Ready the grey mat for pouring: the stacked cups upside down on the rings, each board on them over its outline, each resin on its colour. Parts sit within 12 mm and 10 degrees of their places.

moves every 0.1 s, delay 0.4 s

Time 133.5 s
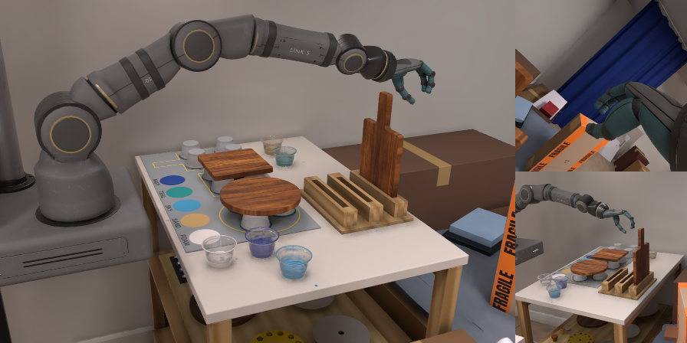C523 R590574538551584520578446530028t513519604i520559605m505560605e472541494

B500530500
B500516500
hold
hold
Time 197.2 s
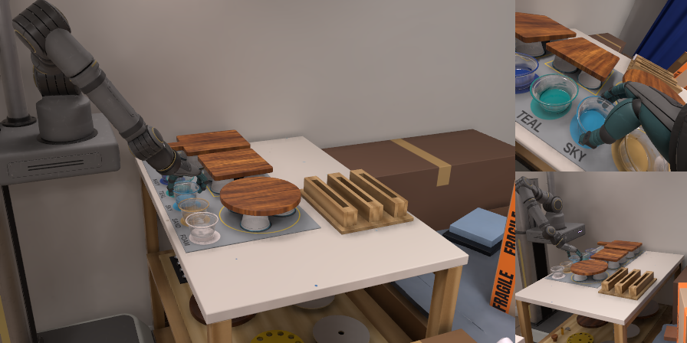C523 R455643560485593535592500540058t513503605i520574605m505574605e394537523

Rt500503500i500499500m500497500
R500498500t499500500i500499500m500499500
Rt500499500i500501500m500501500
R500497500t500498500i500502500m500502500
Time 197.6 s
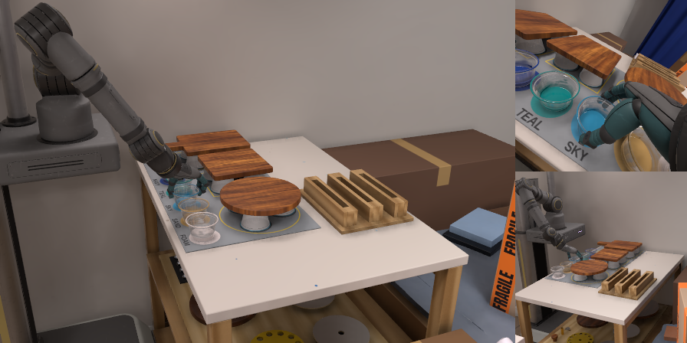C523 R455645560485593535592500540058t513503605i520574605m505574605e395539522

Rt500498500i500503500m500503500
R501498500t500497500i500504500m500503500
R501498500t500492500i500510500m500510500
R501496500t500490499i500512499m500513500
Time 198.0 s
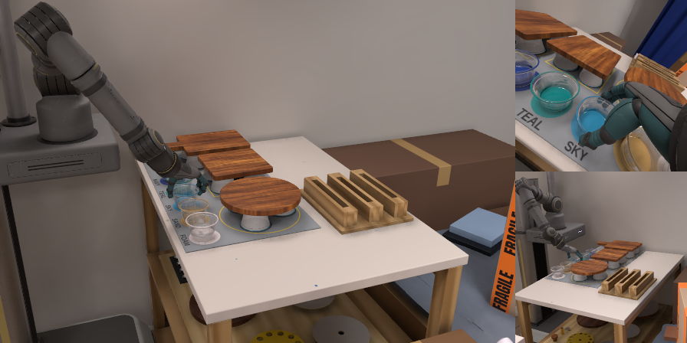C523 R455644560485593535592500540061t513501604i520574605m505575605e395538522

R500487500
R499476500i500505499
R496458498
R490444497
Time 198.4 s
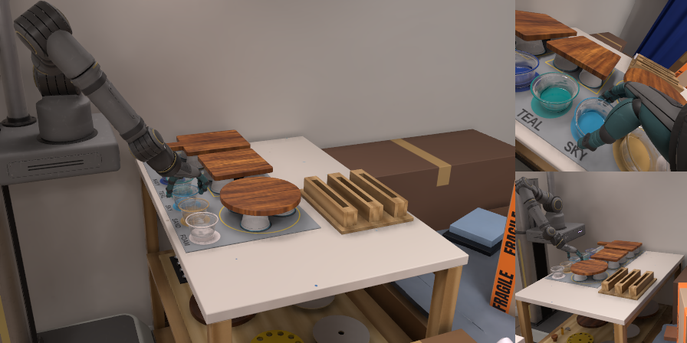C523 R455644560485593535592500540074t513495604i520582606m506581605e395538522

R484435494
R478433493
R477440493
R480450494
